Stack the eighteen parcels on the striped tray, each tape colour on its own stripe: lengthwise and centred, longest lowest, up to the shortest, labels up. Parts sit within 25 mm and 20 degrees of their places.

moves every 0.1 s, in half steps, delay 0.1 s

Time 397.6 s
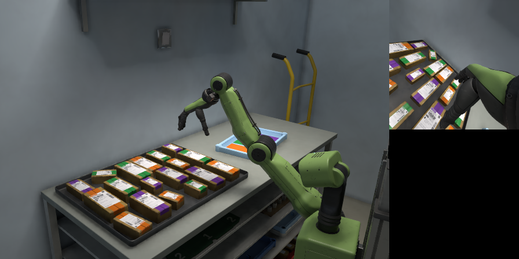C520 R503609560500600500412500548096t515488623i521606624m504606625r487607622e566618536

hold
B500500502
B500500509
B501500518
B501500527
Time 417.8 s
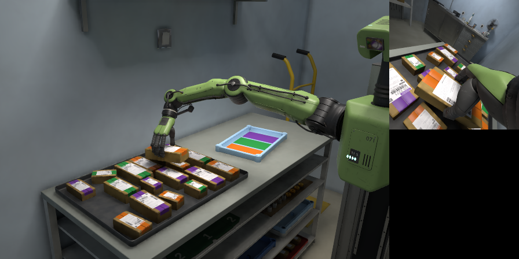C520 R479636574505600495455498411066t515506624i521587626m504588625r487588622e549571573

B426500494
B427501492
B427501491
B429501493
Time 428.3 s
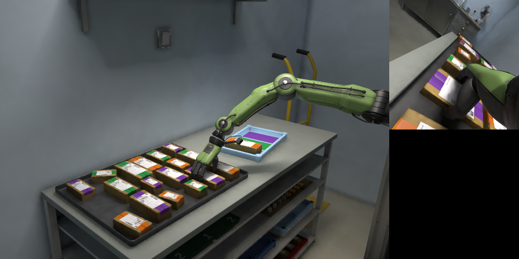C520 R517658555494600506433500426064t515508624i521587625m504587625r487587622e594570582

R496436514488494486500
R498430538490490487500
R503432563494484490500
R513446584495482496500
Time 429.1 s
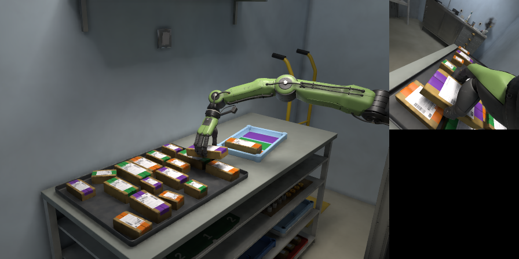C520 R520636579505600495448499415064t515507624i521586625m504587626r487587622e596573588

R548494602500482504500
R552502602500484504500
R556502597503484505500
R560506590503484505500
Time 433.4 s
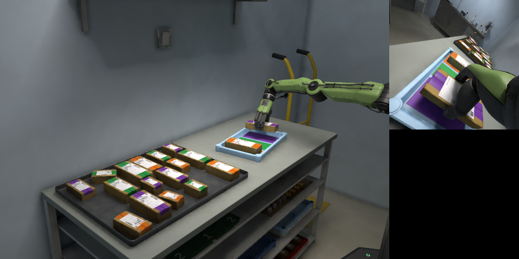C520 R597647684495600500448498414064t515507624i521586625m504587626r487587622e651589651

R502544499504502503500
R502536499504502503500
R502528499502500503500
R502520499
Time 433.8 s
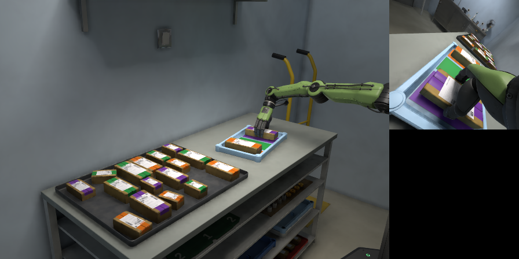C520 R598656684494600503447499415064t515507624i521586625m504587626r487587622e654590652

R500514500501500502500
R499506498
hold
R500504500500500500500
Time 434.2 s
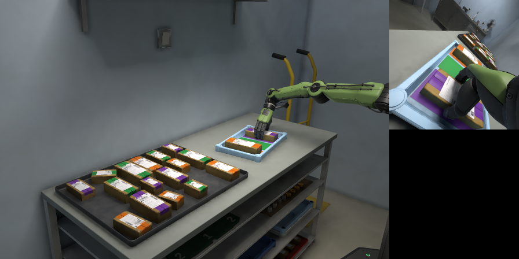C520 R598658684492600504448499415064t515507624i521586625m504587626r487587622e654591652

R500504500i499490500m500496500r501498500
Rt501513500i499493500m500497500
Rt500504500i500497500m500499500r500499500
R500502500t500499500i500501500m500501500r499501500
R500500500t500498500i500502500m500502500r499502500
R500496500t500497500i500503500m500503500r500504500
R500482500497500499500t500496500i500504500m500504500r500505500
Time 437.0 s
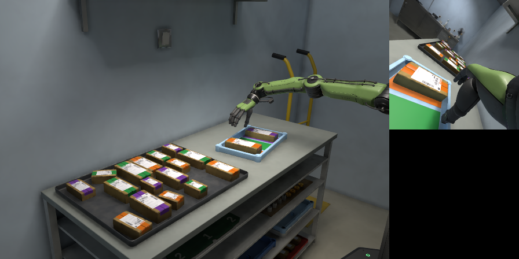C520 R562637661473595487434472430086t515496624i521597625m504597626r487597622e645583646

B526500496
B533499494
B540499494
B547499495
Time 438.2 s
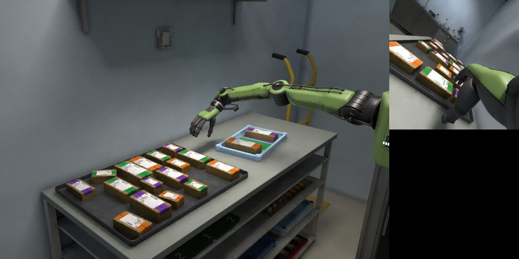C520 R510637621473595487436472429086t515496624i521597625m504597626r487597622e594583608

B573499506
B572499507
B570499507
B568500507
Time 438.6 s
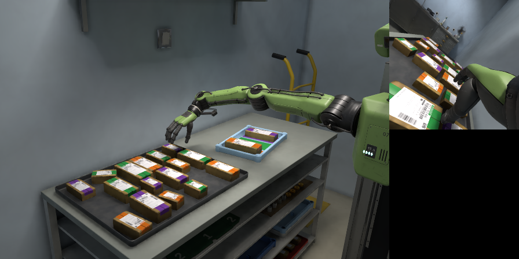C520 R484637601473595487436472428086t515496624i521597625m504597626r487597622e568583589

B564500507
B560500505
B555499503
B549500503
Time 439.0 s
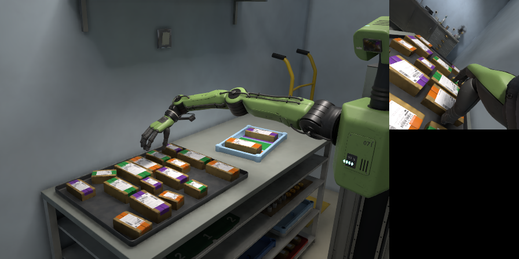C520 R460637581474595486437472427086t515496624i521597625m504597626r487597622e545583570

B543500504
B537500504
B529500502
B521500502
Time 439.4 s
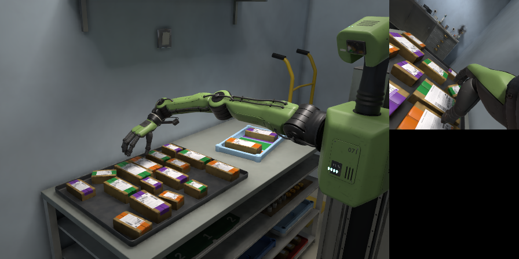C520 R446637569474595486438472427086t515496624i521597625m504597626r487597622e529583558

B514499501
B507499500
hold
hold
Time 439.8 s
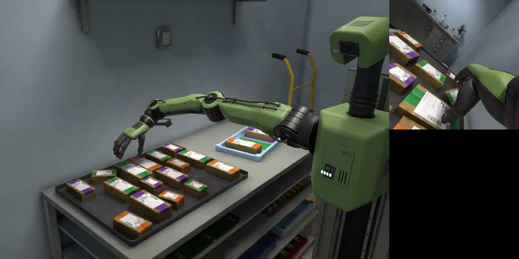C520 R439637563474595486438472426086t515496624i521597625m504597626r487597622e523583553

hold
hold
hold
R506510503502500499500 B500500500
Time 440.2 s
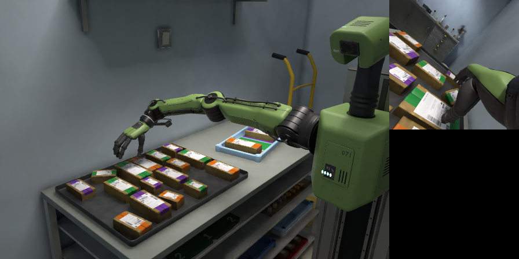C520 R439637563474595486438472426086t515496624i521597625m504597626r487597622e523583553

R511522508503498498500
R510532506504500500500
R506534503
R504530503504502503500
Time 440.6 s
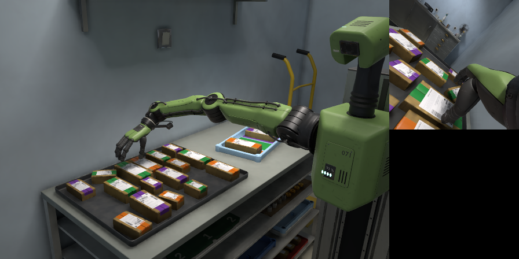C520 R440641564474596488439474426086t515496624i521597625m504597626r487597622e524584554

R501526502
R500520500502502503500
R500516500501502502500
R500512500
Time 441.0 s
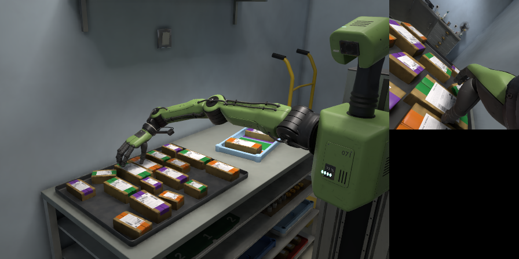C520 R441647564473596490438474426086t515496624i521597625m504597626r487597622e526587555

R499508498500502500500
R498506497
R494508494501502502500t501501500
R492510490
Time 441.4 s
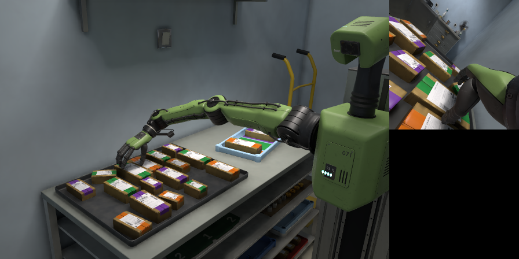C520 R441648564472596491437475427086t514496624i521597625m504597626r487597622e526587555

R491512489t501503501
R491514489499502503500t501506502
R491514489t501508502
R491514489t502511502
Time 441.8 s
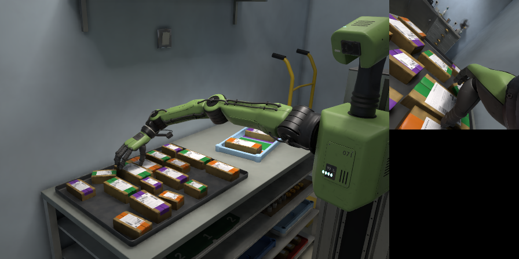C520 R439649562472596493436476427092t514489623i521597625m504597626r487597622e525586555

R491514489497500504500t502513502
R491514489t503514502
R493508492
R498482497494498501500t503502501
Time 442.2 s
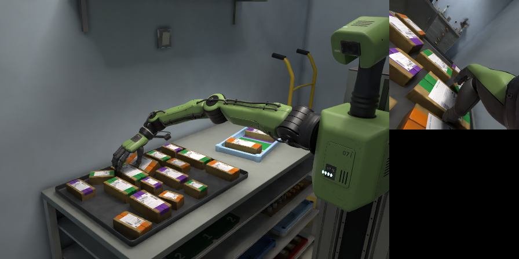C520 R437650560471596494436476427080t514501625i521597625m504597626r487597622e525586554

R502460499495496496500
R504454500502494487500t500497500
R506464499510494481500t499494499
R507484496514496476500t498494499
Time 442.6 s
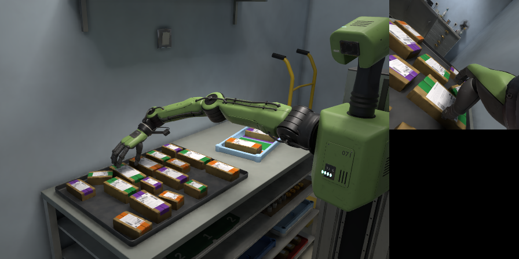C520 R437644560475596492437478426079t517503626i521597625m504597626r487597622e523583553

R506502494517500477500
R503510494515500482500
R502508495511500487500
R501504497507500492500
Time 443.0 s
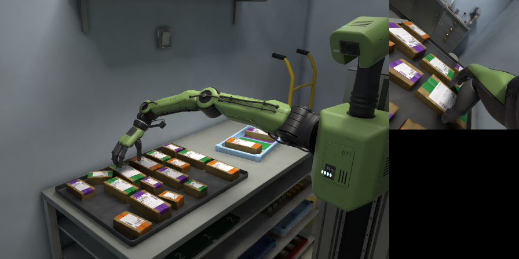C520 R439643560489599501436494424085t515497625i521597625m504597626r487597622e518578548

hold
R500500500500500500500
hold
R500498500t500502500i500497500m500497500r500498500
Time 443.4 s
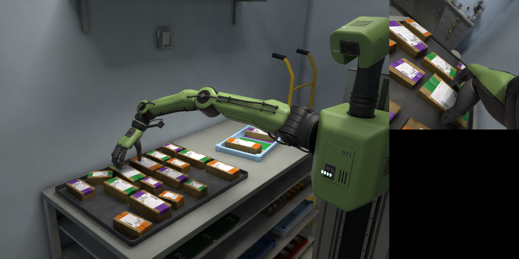C520 R439644559494600506436500424085t515497625i521597625m504597626r487597622e517577547

R499490498499502498500t500504501m500499500
R496482497498506497500t500502500i500498500m500498500
R495488496498508497500t500504500i500498500
R495500496496510497500t500499499i500501500
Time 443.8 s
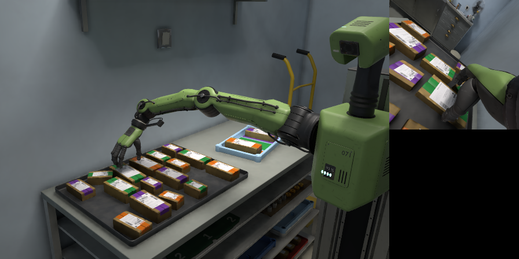C520 R439642559495600505434500425080t515500625i521594625m504595626r487595622e517576546

R495506496499508498500t500503500i500497500m500498499
R496506497499506498500t500498500i500501500m500499500
hold
Rm500501500
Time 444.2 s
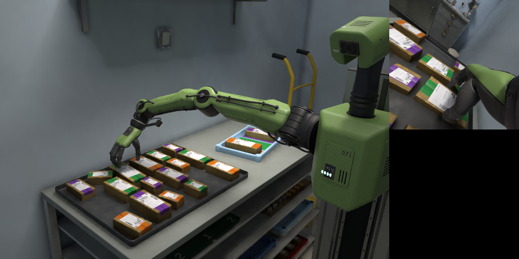C520 R438643558497600504430501429077t515501625i521593625m504593625r487595622e516576546

hold
hold
R500508500501500502500
R501514497
R501520497501500502500
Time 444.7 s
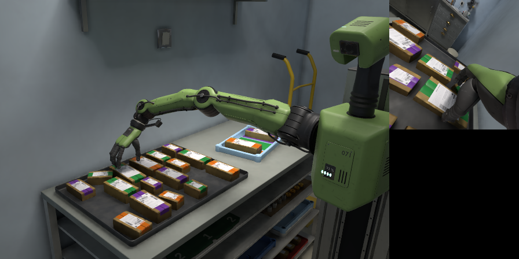C520 R438643558497600503430500429080t515499625i521594625m504594625r487595622e517576546

R501524497502502503500
R502528499
R503528498504500503500
R502526499504500503500
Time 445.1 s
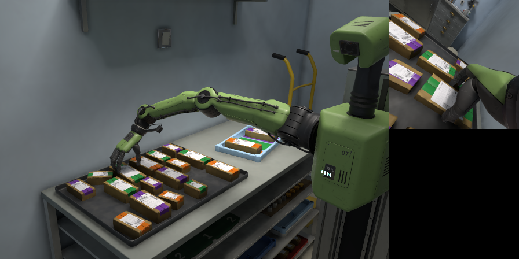C520 R438648558495600505429500430080t515499625i521594625m504594625r487595622e518577547

R501522497
R501516497501502502500
R501514497502500503500
R502508499
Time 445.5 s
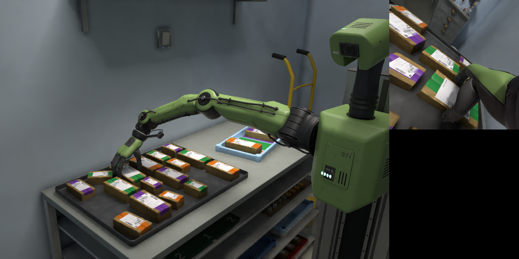C520 R438653558494600507428500430080t515499625i521594625m504594625r487595622e518579548

R502508499501500502500
hold
hold
hold
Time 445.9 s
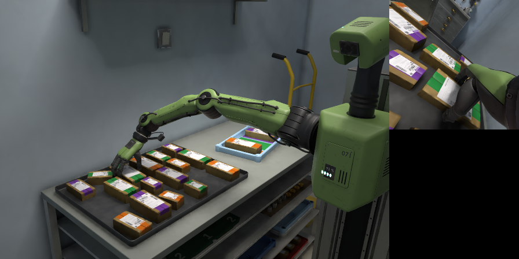C520 R438655557492599507429500430080t515499625i521594625m504594625r487595622e519579548

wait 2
Rt500503500i500495500m500495500r500495500
hold
Rt500503500m500495500r500495500
Rt500503500i500495500m500495500r500495500
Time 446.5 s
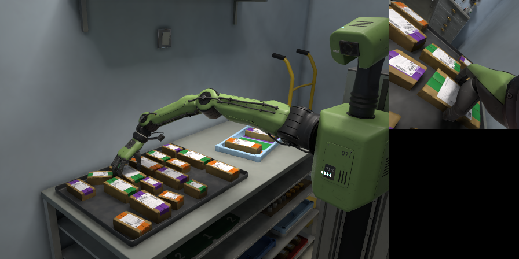C520 R438655557492599507429500430074t515502625i521591625m504591625r487591622e519579548

Rt500503500m500495500r500495500
Rt500503500i500495500m500495500r500495500
Rt500501500i500499500m499500500r500495500
Rt500508500i500497500m500499500r500499500
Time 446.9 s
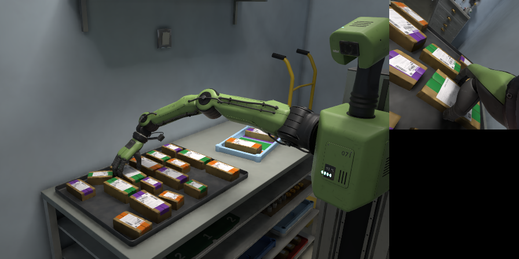C520 R438655557492599507429500430069t515503625i521586625m504586625r487586622e519579548

Rt500515500i500494500m500498500r501499500
Rt500517500i500492500m500496500
R500492500499500498500t500517499i500490499m500494499
R500478500498500497500r500498500
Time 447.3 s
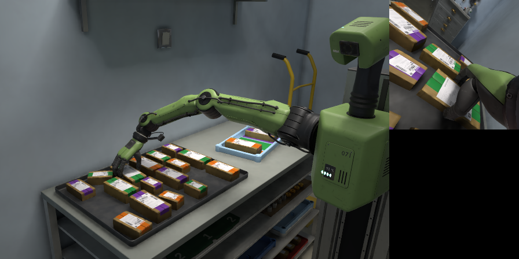C520 R438655557492599507429500430066t516505625i521586625m504586625r488586622e519579548

R498458501494498494500m500494499
R498438501493498492500i500491500
R511432512493492492500r500498500
R535440533495480496500
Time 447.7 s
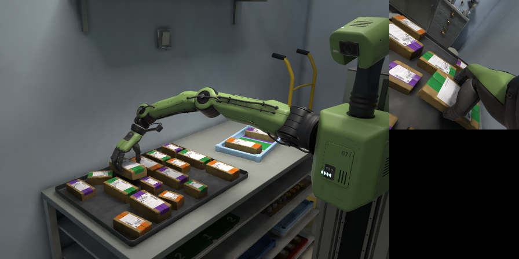C520 R438645558497600503430500429065t516505624i521585625m504586625r487586622e517577547

R556458551497472499500
R573476560498468501500
R581488563499466503500
R583494559499466503500
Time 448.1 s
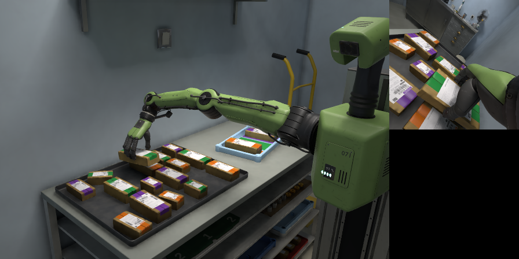C520 R451637568497600500446499416065t516505624i521585625m504586625r487586622e519579549

R580494554500468504500
R575496548500472504500
R566496541499476503500
R557496532501480502500
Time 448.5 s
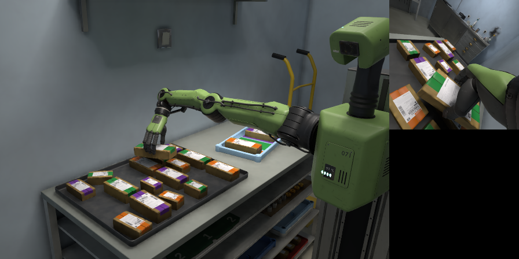C520 R467636579493600499466497406065t516505624i521585625m504586625r487586622e523584553

R543496524501484502500
R529498516501490502500
R518498508500494500500
R508498502
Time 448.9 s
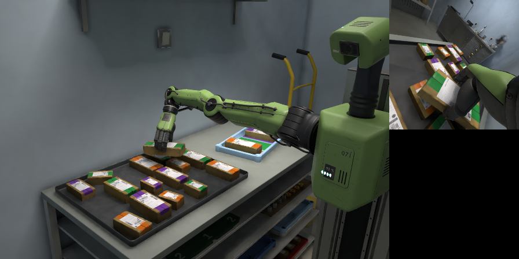C520 R474636584492600499475497403065t516505624i521585625m504586625r487586622e526586555

hold
R500500500
hold
Rt499516500 B497500499
B489500494
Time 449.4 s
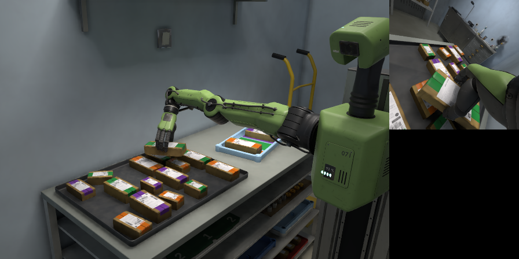C520 R475636584492600499476497403065t516505624i521585625m504586625r487586622e526587555

B478500487
B466501479
R507496505 B455501473
B447502469
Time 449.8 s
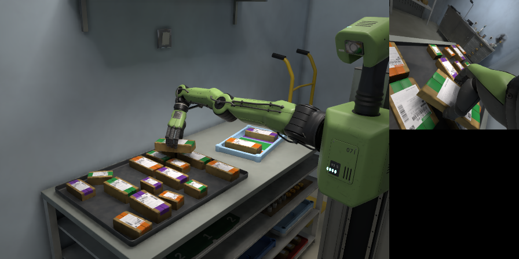C520 R489636597492600499472497404065t515505625i521585625m504586625r487586622e536587564

B440502466
B435502464
B433502463
B433502462
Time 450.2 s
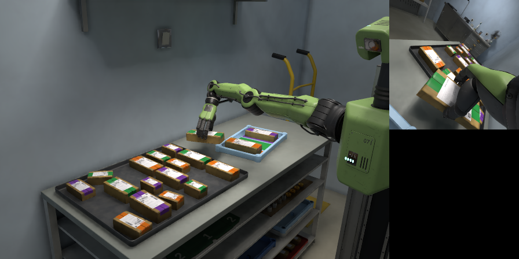C520 R524636625492600500462497407065t515505625i521585625m504586625r487586622e565587586

B435502463
B440502466
B447502469
B455501475
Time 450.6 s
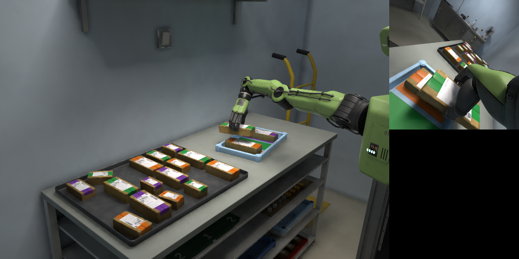C520 R564636651492600500452496412065t515505625i521585625m504586625r487586622e601587608

B465501482
B477501487
R494500497 B489501493
R494500497
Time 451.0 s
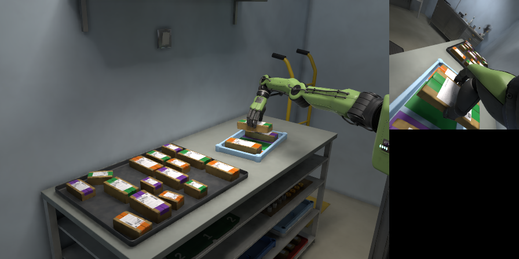C520 R584636662492600501448496415065t515505625i521585625m504586625r487586622e622587618

hold
hold
hold
R501516497 B500500500
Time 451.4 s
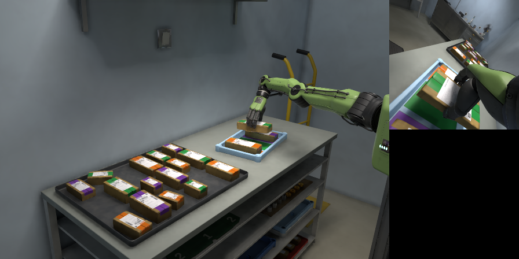C520 R583636661492600501448497415065t515505625i521585625m504586625r487586622e623587618

R497534495
R497548495501498502500
R498554497
R501552497504500503500
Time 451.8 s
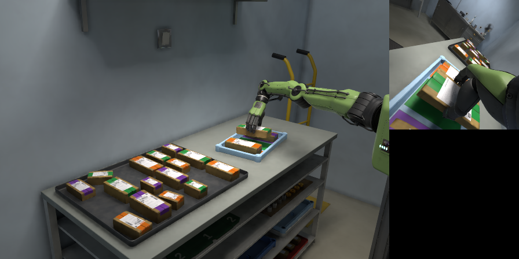C520 R582644661492600501449497414065t515505625i521585625m504586625r487586622e624588619

R501544497
R501536497
R502528499503502501500
R502520499
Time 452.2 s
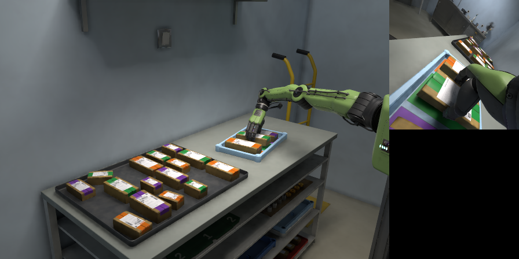C520 R582652660491600503448498414065t515505625i521585625m504586625r487586622e626589620

R500514500501500502500
R500506500
hold
R500504500500500500500t501516500
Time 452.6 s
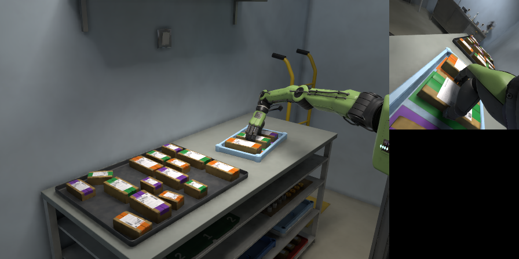C520 R583655660490599504448498415065t515505625i521585625m504586625r487586622e627590620

hold
Rt501512500i500493500m500496500
Rt500504500i500498500m500499500r500499500
R500502500t500499500i500501500m500501500r500501500
R500500500t500498500i500502500m500502500r500502500
R500494500t500497500i500503500m500503500r500504500
R500480500497500499500t500496500i500504500m500504500r500505500
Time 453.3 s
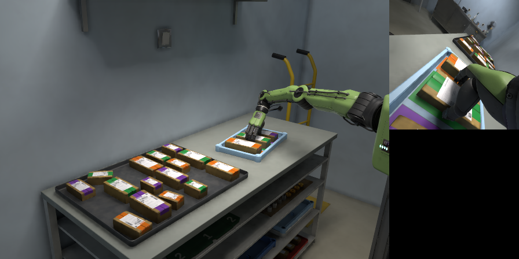C520 R582655660490599504448498415070t516503625i521588625m504588625r487588622e627590620

R499464498496500497500t500492500i500510500m500509500r500510500
R496442497496500497500t500495500i500508500m500508500
R486430496495504496500e478486494
R449444487495516496500
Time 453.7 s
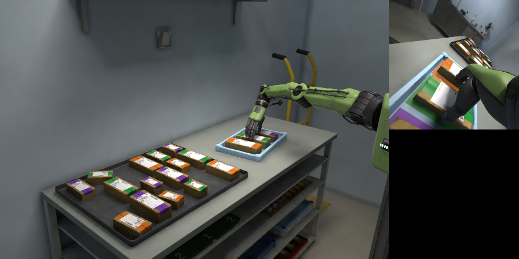C520 R582646660492600502448497415086t515496625i521597625m504596625r487597622e626588619

R415472479496528493500
R400488473499532494500
R411498472500532496500
R427502476500528496500
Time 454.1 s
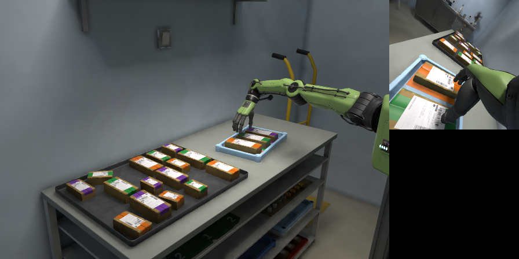C520 R565640656496600501432498426086t515496625i521597625m504597625r487598622e619584617

R441504480501522497500
R455504484500516500500
R469502490500512500500
R485500494
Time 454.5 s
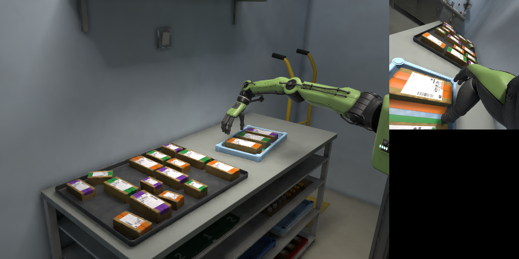C520 R554641652498600501422499437086t515496625i521597625m504597625r487598622e615580615

hold
hold
hold
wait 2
B506500502
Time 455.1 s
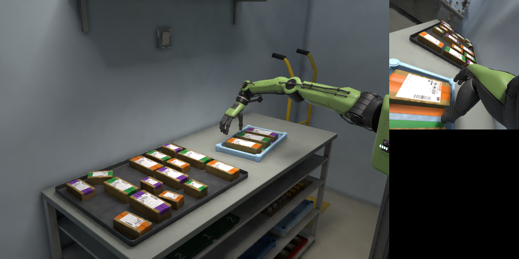C520 R552641652499600501421499439086t515496625i521597625m504597625r487598622e614580615

B516500506
B527500510
B538500513
B547501516
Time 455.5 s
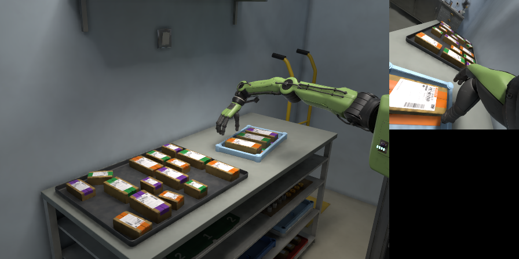C520 R547641649498600501422499438086t515496625i521597625m504597625r487598622e607580611

B555501520
B561501522
R496500497 B566501522
B568501524
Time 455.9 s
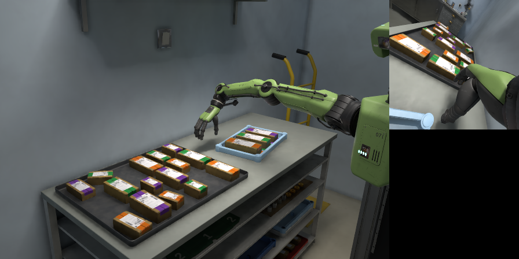C520 R516641630498600501426499433086t515496625i521597625m504597625r487598622e581580598

B568501525
B565502524
B562501523
B557501519
